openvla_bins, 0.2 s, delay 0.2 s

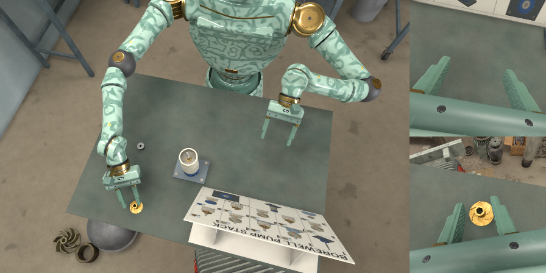R -247 221 943, 19 92 35, -98 22 -4, 37. L 244 6 962, -21 90 38, -95 -28 15, 78. Base. Camera 1821, -3 -40 -92

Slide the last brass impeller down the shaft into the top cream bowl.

128 129 129 129 128 127 87 128 128 128 128 128 128 181 128 128 128
